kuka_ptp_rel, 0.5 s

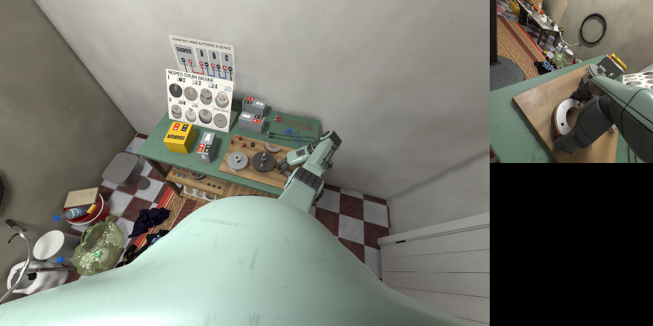R joints 32 42 36 29 -102 -128, 579 -216 31, 0 0 -100, -9 100 0, 92, tips 20 3 150, 30 113 152, 8 116 150, -13 51 70. Torso joints 722. Camera 97 4 890, 51 3 -86, 7 -100 0

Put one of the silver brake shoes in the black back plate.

PTP_REL {A1 0.37, A2 -2.51, A3 7.98, A4 1.56, A5 -3.78, A6 4.60}
GRIP(74.5)
SET_thumb({thumb_x -0.4, thumb_y 4.9, thumb_z -0.7})
SET_index({index_x -0.1, index_y -3.5, index_z -0.1})
SET_middle({middle_x -0.9, middle_y -4.2, middle_z -0.2})
SET_ring({ring_x 0.0, ring_y 0.7, ring_z -1.7})
